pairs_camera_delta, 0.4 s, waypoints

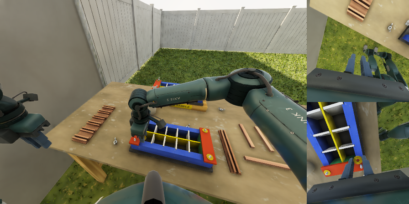R -46 158 466, 1 79 62, -24 60 -76, 25. L -369 140 340, -1 79 61, 100 1 0, 17. Base. Head 0 38. Camera 534, 0 -79 -62

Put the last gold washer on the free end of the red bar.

R: position x=-25 y=+3 z=+6 rotation rx=+0.3 ry=-0.1 rz=+0.1 grip=-25 | L: position x=+0 y=+0 z=+0 rotation rx=+0.0 ry=+0.0 rz=+0.0 | base forward=+0 left=+0 turn_left=+0.0
